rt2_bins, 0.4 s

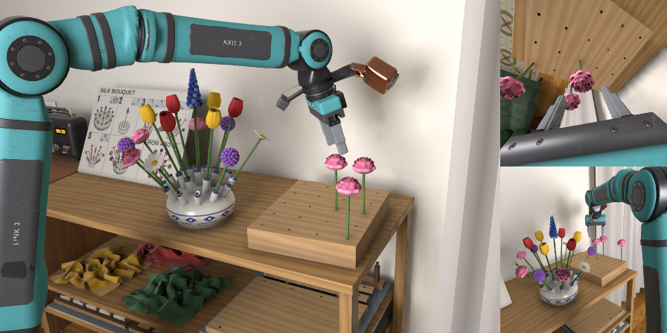R 602 509 216, 26 13 -96, -45 89 0, 66. Base. Camera 740 -611 570, -28 90 -34, 96 28 -6

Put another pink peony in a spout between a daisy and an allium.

0 128 128 110 128 128 128 102 128 128 128
